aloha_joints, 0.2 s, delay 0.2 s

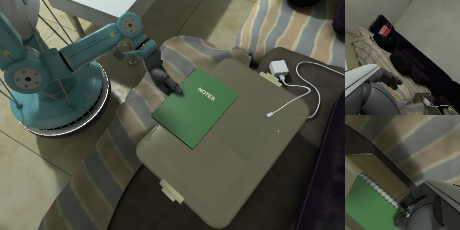R joints 15 17 -14 101 -37 -80 -101, 501 -422 158, 52 -85 0, 0 0 -100, 7, tips 15 45 122, 22 67 125, 5 67 125. L joints -34 33 -25 122 33 25 54, 295 104 229, 42 -90 -13, -91 -42 2, 96, tips 15 12 123, 21 -106 124, 4 -106 125. Torso joints 113. Camera 417 -763 714, 7 44 -89, 96 -27 -6
[-0.591, 0.580, -0.444, 2.138, 0.583, 0.430, 0.944, 1.00, 0.015, 0.012, 0.123, 0.021, -0.106, 0.124, 0.004, -0.106, 0.125, 0.262, 0.293, -0.251, 1.761, -0.638, -1.394, -1.759, 0.07, 0.015, 0.045, 0.122, 0.022, 0.067, 0.125, 0.005, 0.067, 0.125, 0.113]

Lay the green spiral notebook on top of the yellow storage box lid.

[-0.591, 0.581, -0.445, 2.138, 0.583, 0.430, 0.944, 1.00, 0.015, 0.012, 0.123, 0.021, -0.106, 0.124, 0.004, -0.106, 0.125, 0.259, 0.299, -0.237, 1.781, -0.588, -1.399, -1.789, 0.09, 0.015, 0.044, 0.122, 0.022, 0.068, 0.125, 0.004, 0.068, 0.125, 0.113]
